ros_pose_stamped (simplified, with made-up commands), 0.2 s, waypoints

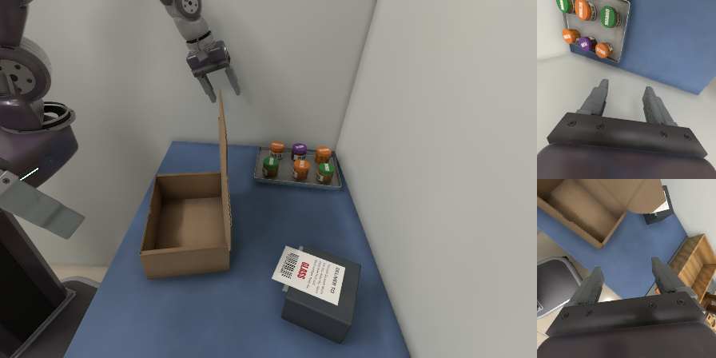R 371 -37 230, 55 26 -79, 83 -27 48, 84. L 355 486 204, 32 24 -92, -89 -26 -38, 61. Base. Camera 666 -186 497, -18 76 -62, 95 30 8
right_pose: {position: {x: 0.3707, y: -0.0375, z: 0.2304}, orientation: {x: 0.734, y: 0.598, z: 0.312, w: 0.075}}
right_gripper: {position: 0.0840}
left_pose: {position: {x: 0.3551, y: 0.4859, z: 0.2038}, orientation: {x: -0.793, y: 0.574, z: -0.060, w: 0.194}}
left_gripper: {position: 0.0610}
base: {forward: 0.0000, left: 0.0000, turn_left: 0.000}

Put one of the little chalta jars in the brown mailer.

right_pose: {position: {x: 0.3856, y: -0.0362, z: 0.2328}, orientation: {x: 0.615, y: 0.692, z: 0.350, w: 0.145}}
left_pose: {position: {x: 0.3874, y: 0.5075, z: 0.1862}, orientation: {x: -0.686, y: 0.683, z: -0.012, w: 0.249}}
base: {forward: -0.0001, left: -0.0001, turn_left: 0.000}
